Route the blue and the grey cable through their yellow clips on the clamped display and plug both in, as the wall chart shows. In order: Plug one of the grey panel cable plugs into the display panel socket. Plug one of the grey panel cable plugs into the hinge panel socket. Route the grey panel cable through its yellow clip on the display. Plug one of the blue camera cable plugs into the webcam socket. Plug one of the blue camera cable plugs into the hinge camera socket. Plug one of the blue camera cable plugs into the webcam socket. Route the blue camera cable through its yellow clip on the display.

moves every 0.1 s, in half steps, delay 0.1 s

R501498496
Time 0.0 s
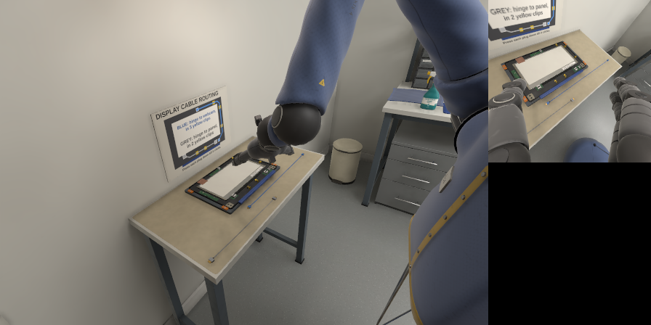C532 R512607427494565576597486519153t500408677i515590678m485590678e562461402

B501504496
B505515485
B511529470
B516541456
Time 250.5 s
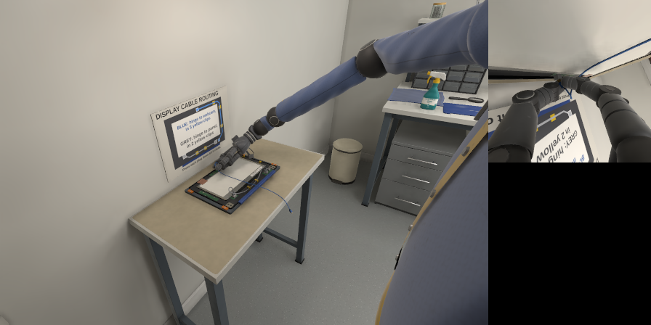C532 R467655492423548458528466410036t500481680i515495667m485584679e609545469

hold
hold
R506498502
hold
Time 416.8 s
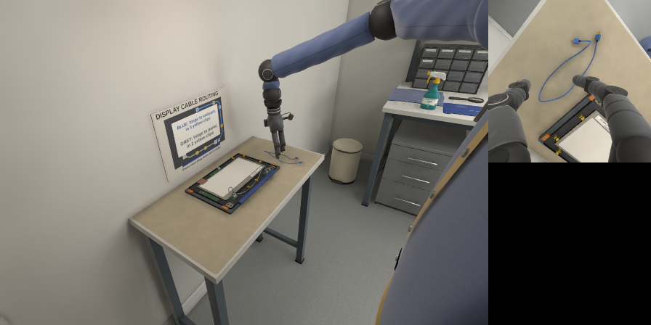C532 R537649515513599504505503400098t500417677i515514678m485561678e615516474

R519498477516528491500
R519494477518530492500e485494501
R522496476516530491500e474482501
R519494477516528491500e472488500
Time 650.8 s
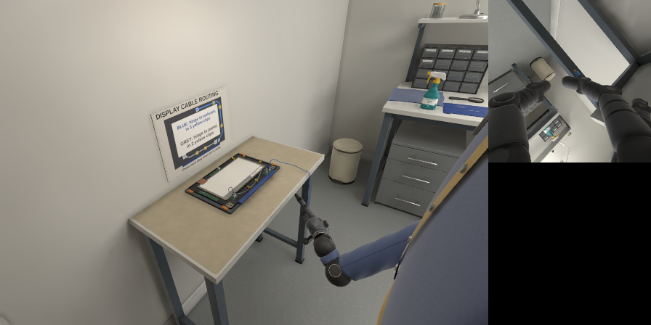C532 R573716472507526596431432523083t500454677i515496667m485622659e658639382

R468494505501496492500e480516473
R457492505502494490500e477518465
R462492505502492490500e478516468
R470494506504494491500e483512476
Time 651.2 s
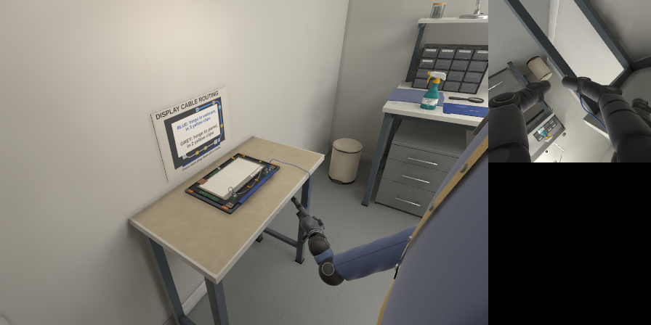C532 R567716474505525597426436521083t500454677i515496667m485622659e654641377

R479496509503494493500e489508485
R489496513e495504490
R500494517e504502491
R506494517e505502491
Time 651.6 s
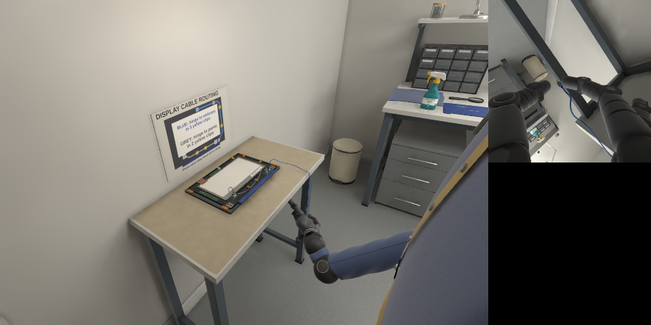C532 R563715476504524597423439518083t500454677i515496667m485622659e651643373

R506494517e507502492
R505496510
hold
hold
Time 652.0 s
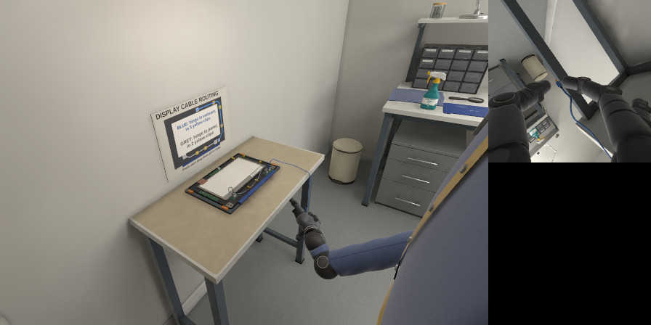C532 R564715480503524597423439518083t500454677i515496667m485622659e652644371

hold
R504494506e501500496
R508494514e503500493
R509494516e504502489
R506496511e502502488
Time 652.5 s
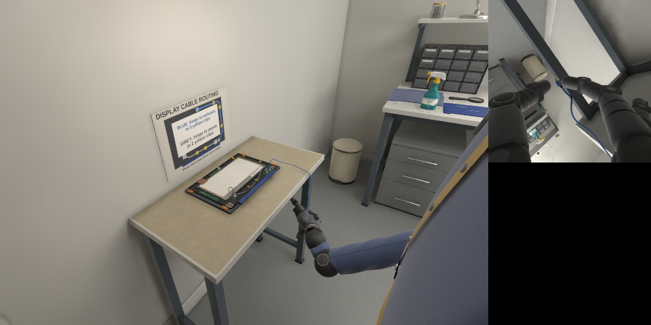C532 R565715482503524597423439518083t500454677i515496667m485622659e652644371

R504496506e503502493
R503496503
hold
hold
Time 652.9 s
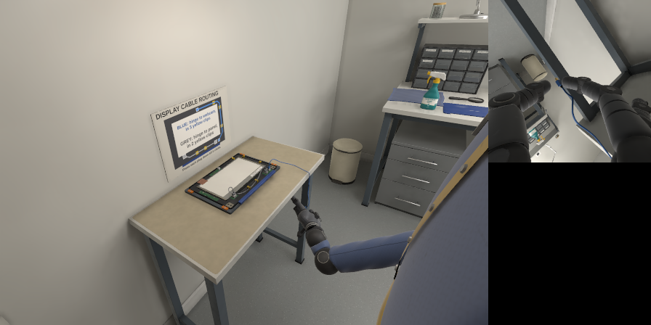C532 R566715483503524597423438518083t500454677i515496667m485622659e653644369

hold
R501498498
R503498499
hold
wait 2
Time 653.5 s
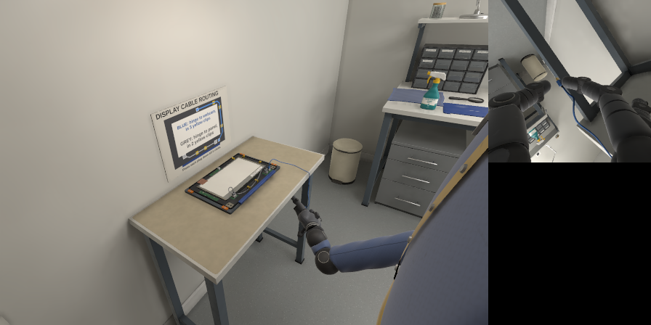C532 R566715484503524597423439518083t500454677i515496667m485622659e653644369

Rt500516500
hold
hold
hold
hold
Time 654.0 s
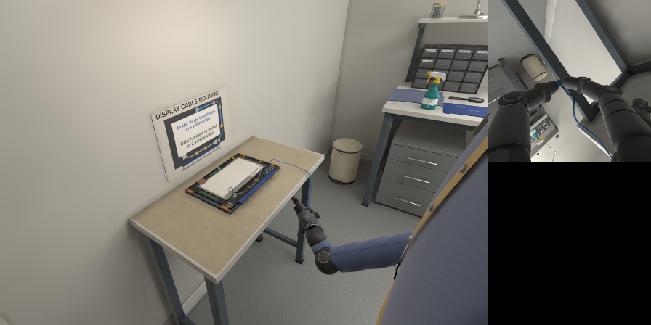C532 R566715484503524597423438518068t500469677i515496667m485622659e653644369

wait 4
Rt500506500
hold
hold
hold
Rt500502500
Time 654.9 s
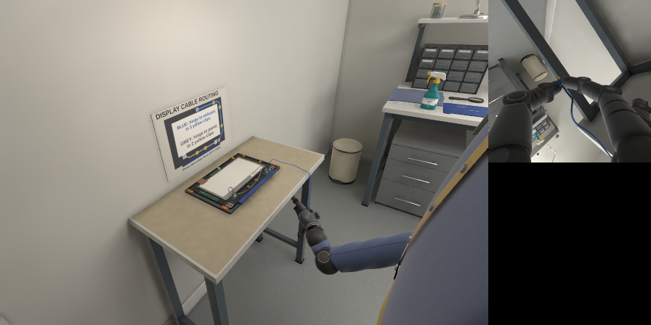C532 R566715484503524597423438518062t500475677i515496667m485622659e653644369

Rt500503499
Rt500506498i500499500
Rt500507496
Rt500508495
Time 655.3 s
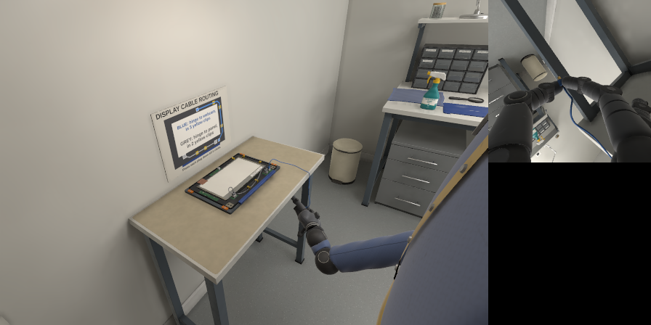C532 R566715484503524597423438518059t500478676i515497667m485622659e653644369

Rt500507495i500498500
Ri500497499
Rt500505498i500496499
Rt500511500i500494498
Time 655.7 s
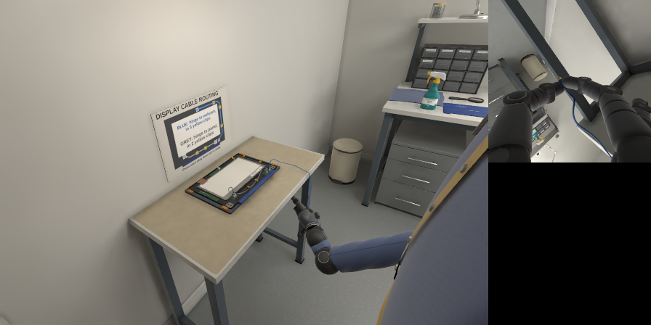C532 R566715484503524597423438518058t500480673i515497668m485622659e653644369

Rt500513501
Ri500493497
Ri500491495
Ri500489492
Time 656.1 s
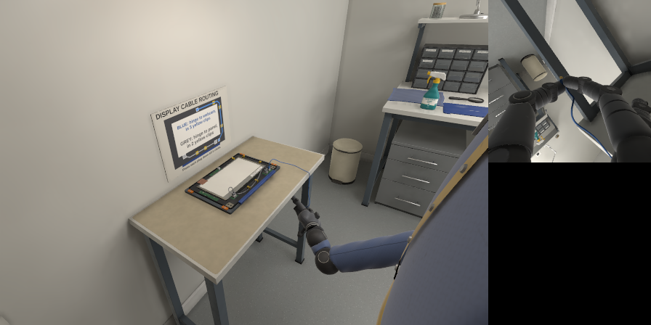C532 R566715484503524597423438518055t500483677i515498669m485622659e653644369

Ri500489491
Ri500488491
hold
hold
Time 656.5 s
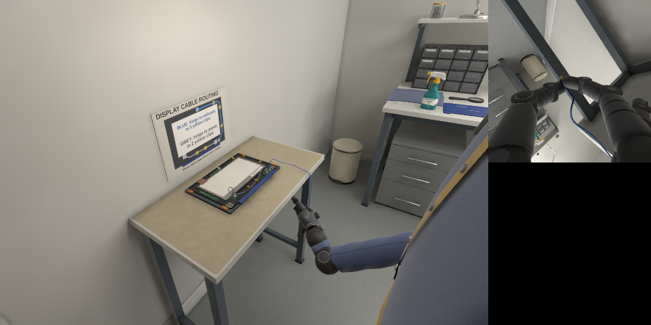C532 R566715484503524597423438518055t500483678i515498668m485622659e653644369

hold
R523492490496488499500
R547488479491474495500
R563484475490468494500
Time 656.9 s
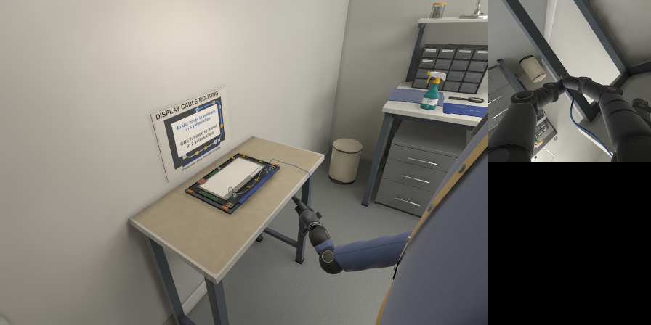C532 R569714482499525597422440515054t500483678i515498668m485622659e657643369

R561482476489466496500
R555480480489466496500
R551476483490466494500
R547468488490466494500e614388572
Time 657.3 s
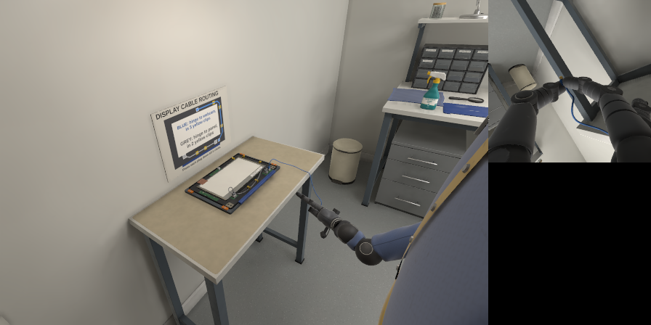C532 R580711478478534592417444501054t500483678i515498668m485622659e686628376

R546464492489466496500
R545458496489464496500
R544456498490464494500
R540454501490464494500
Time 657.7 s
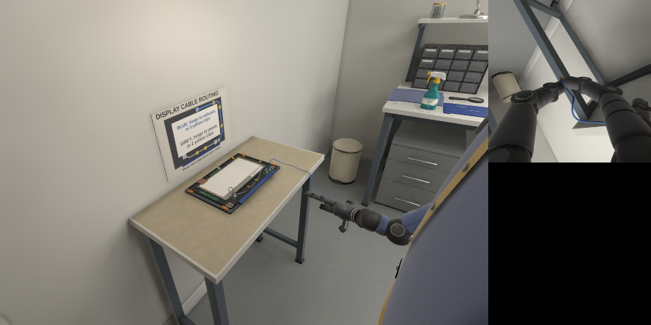C532 R588704476459541581417447485054t500483678i515498668m485622659e707605391

R539456500490464494500
R538452502488466493500
R535450503488466493500
R531444508490466492500
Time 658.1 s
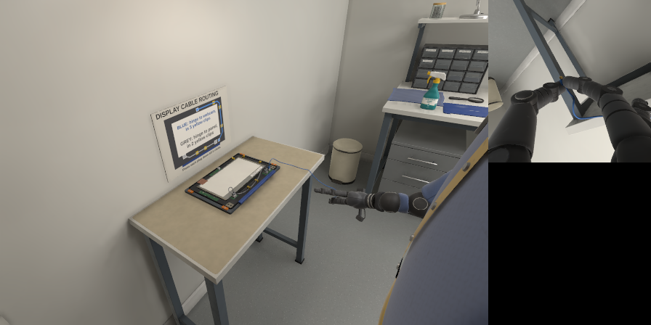C532 R596696476444550566419449470054t500483678i515498668m485622659e718578407

R526442510491466490500
R522436515490466487500
R519436516491466486500
R517432517492466486500
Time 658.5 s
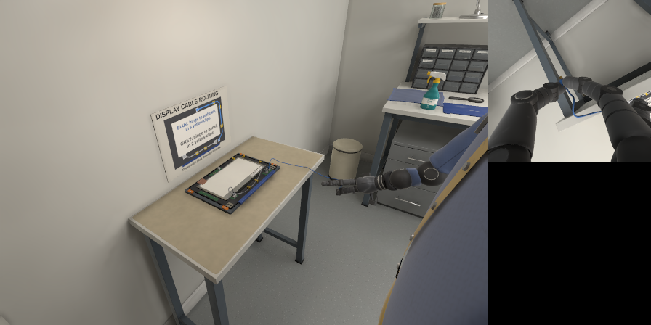C532 R601684478434558548425453455054t500483678i515498668m485622659e719548424

R515432517492466488500
R514432518492466488500
R513432522492468488500
R507432531494470489500
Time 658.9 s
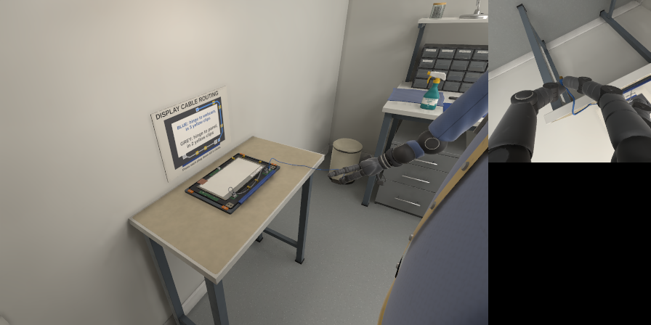C532 R603672481431566529433456440054t500483678i515498668m485622659e712520438

R501432537497472492500
R496430544498476495500
R492430548499478497500
R491432552499478497500
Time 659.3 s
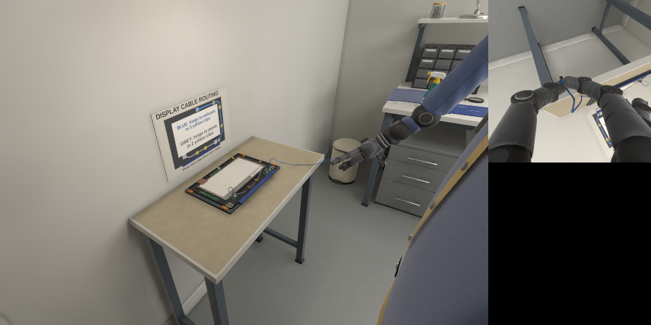C532 R603658489431570515442458430054t500483678i515498668m485622659e704501444

R489436551499478497500
R483440556499480497500
R476446557501482498500e488498508
R465456562500482500500e489520511
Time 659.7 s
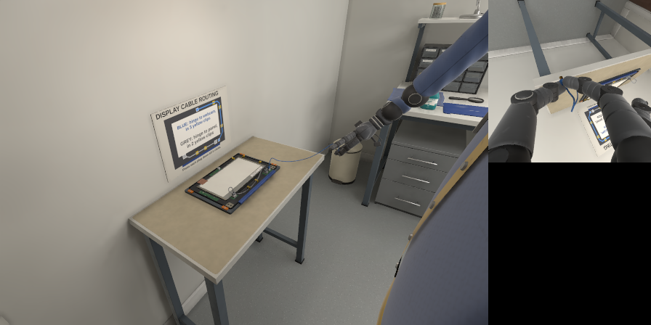C532 R600646500430572504453458422054t500483678i515498667m485622659e699491446

R460466564500484500500
R465476553499488502500e504556506
R471480540501492503500e505550504
R480486531502494501500
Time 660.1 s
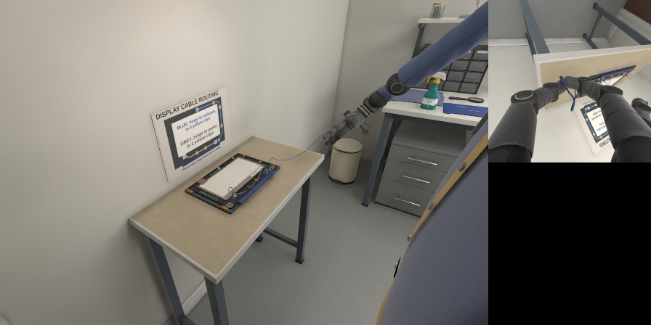C532 R592640512430571496462457418054t500483678i515497667m485622659e697496448

R480484531502494501500
R475486531502494501500e451500533
R471486532502494501500e433484541
R465486534499494502500e421482544
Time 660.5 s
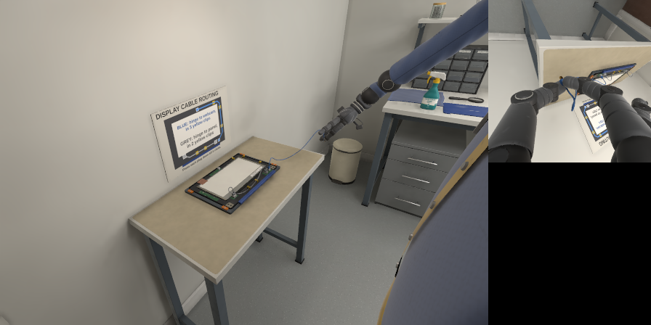C532 R587638520429570493466458416054t500483678i515498667m485622659e693498451

R469488531499494502500e424492541
R481492516e454502525
Re483508511
R504494495502500501500
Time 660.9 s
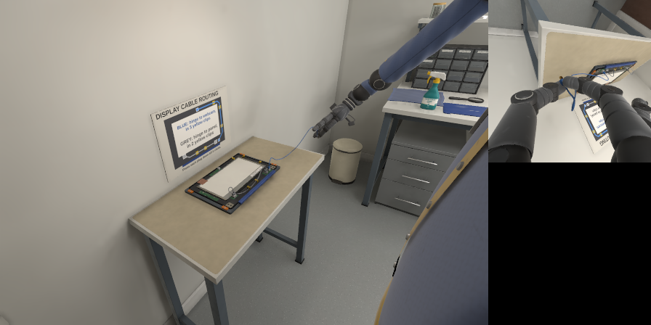C532 R581638525429570490469457415054t500483678i515498667m485622659e680494458

hold
hold
R499496497499502502500
R495494492500510506500
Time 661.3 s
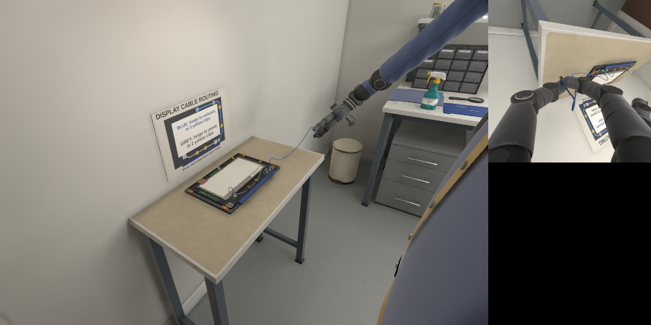C532 R581637525429570490469457415054t500483678i515498667m485622659e680494458

R492492486502520511500
R492490482503528514500
R492490482501528515500
R491490484501528515500
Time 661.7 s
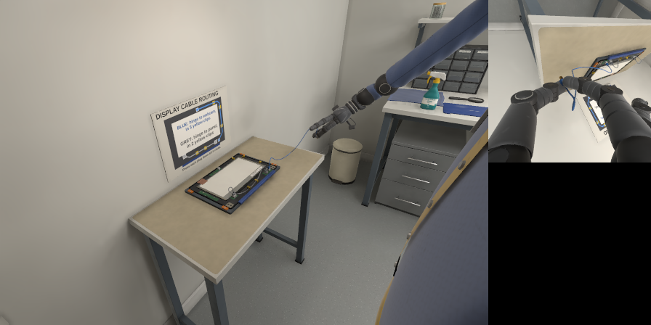C532 R580637523423564502461455420054t500483678i515498667m485622659e689499454

R491492484501528515500
R489490483502528516500
R492490482503524514500
R497492486501516509500
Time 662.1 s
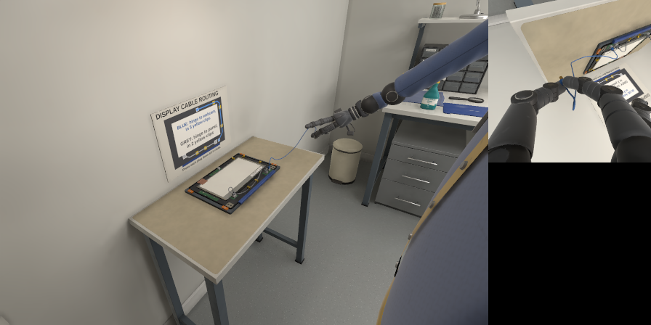C532 R577635521418555519450450429054t500483678i515498667m485622659e705512444

hold
hold
hold
hold
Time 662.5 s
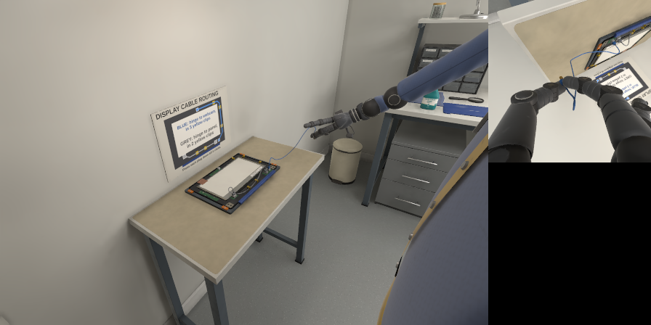C532 R577635521418553522449449431054t500483678i515498667m485622659e706514443

hold
hold
R504492495
Re493494508
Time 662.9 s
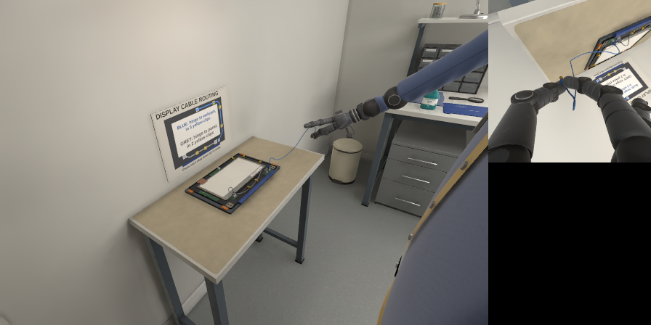C532 R577636521418553521449449431054t500483678i515498667m485622659e706514443

R506492496
hold
R506490496e496498505
hold
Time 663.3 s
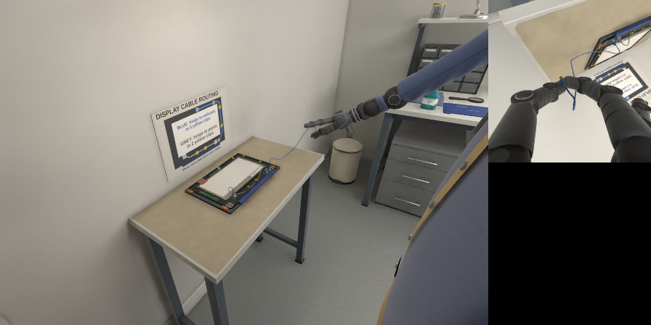C532 R577635521418553521449449431054t500483678i515498667m485622659e706514443

R506490496
hold
R508492497
R508492497501500498500
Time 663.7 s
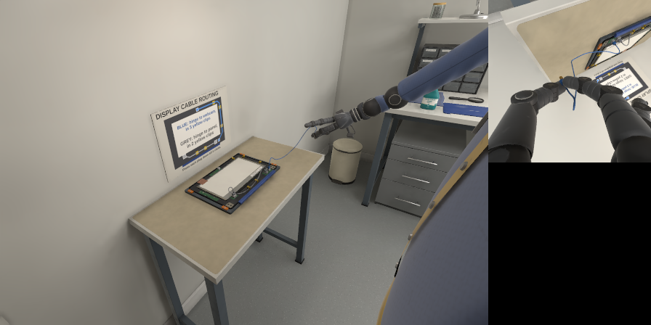C532 R578635521418553521449449431054t500483678i515498667m485622659e706512443

R507490498
R505490498e507510494
R506492496e511518494
R508492497e509516493
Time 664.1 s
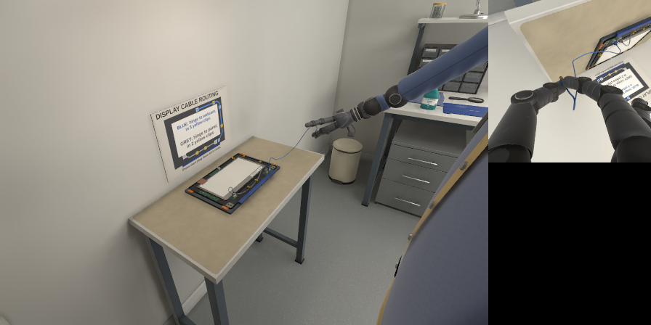C532 R579635522419554522448450431054t500483678i515498667m485622659e705511444

R508492497e508514495
R508492497e509516493
R508492497502502501500e511516494
R508492497e512518492
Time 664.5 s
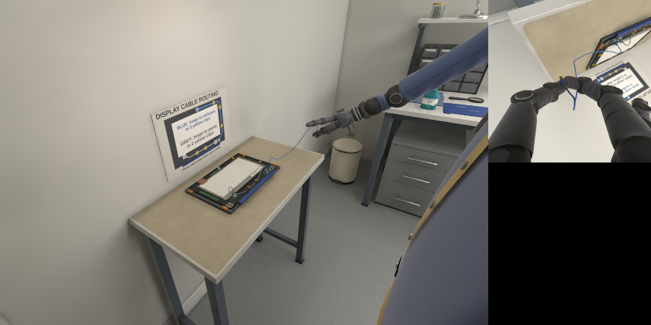C532 R580635523419554522448450431054t500483678i515498667m485622659e706511443

R508494497e512520492
R507494498501500498500e514520492
R507494498e514520492
R505492498e514522491
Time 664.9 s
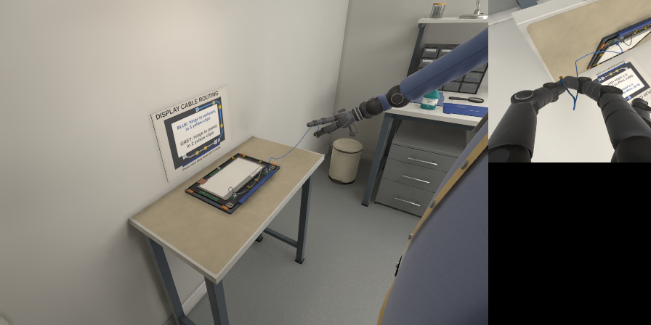C532 R581635523419554523448451431054t500483678i515498667m485622659e706511443

R505494498e514524491
R505494498e514524492
R507496498500502500500e513522494
Re511522494
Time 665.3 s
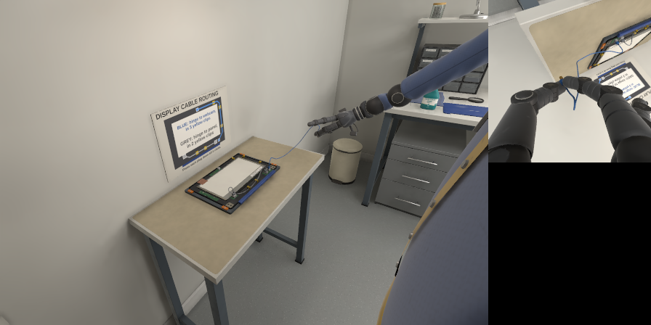C532 R583634524419554523447450431054t500483678i515498667m485622659e708512442

R503496499
R503496499
R504496500
hold
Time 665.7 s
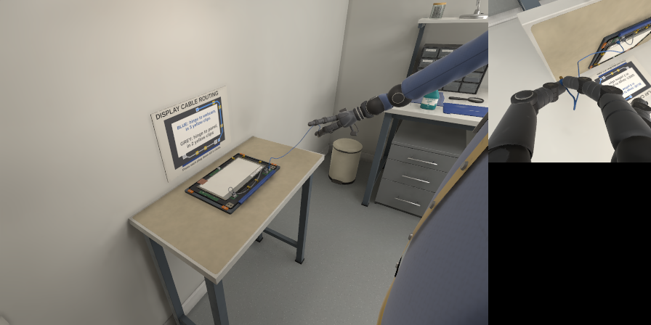C532 R583634524419554523447450431054t500483678i515498667m485622659e708512441

R503496499
hold
R501498498498500499500
hold
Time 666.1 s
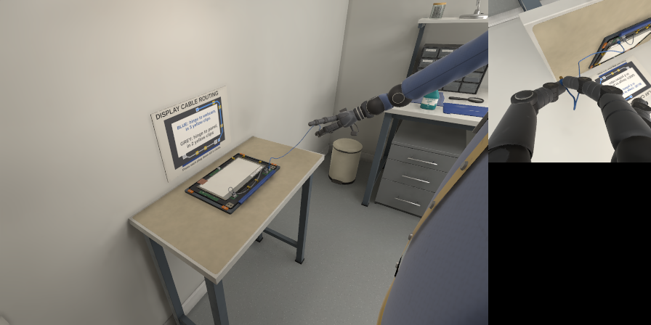C532 R584634524419554523447450431054t500483678i515498667m485622659e708512441

hold
R501496498
R499498497
R499498497500498500500e507530492
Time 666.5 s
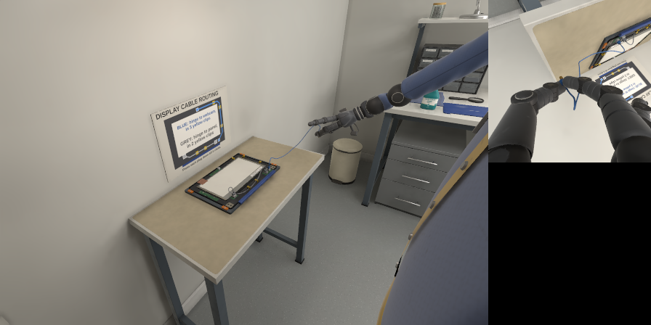C532 R584635525419555523447450432054t500483678i515498667m485622659e708513441

R500498496
R500498496
R497498497
R494496498
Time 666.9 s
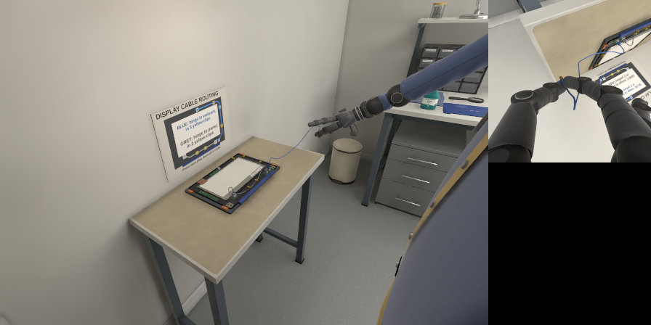C532 R583635525419555522447450431054t500483678i515498667m485622659e709515441

R495496496
R495498496500498500500e504526495
R495498496e504528495
R494496498
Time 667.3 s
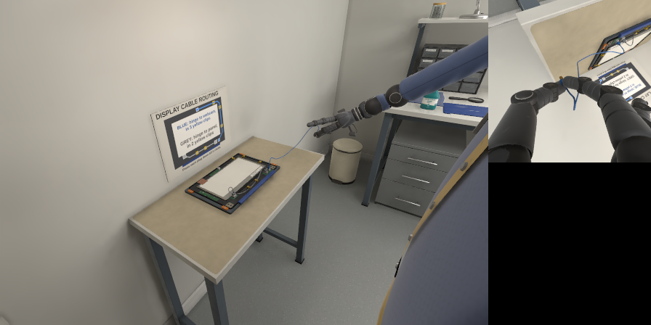C532 R582636525419555521448450431054t500483678i515498667m485622659e709518440

R494494498500498500500
R495498496
R493498495
R493496497e491504507
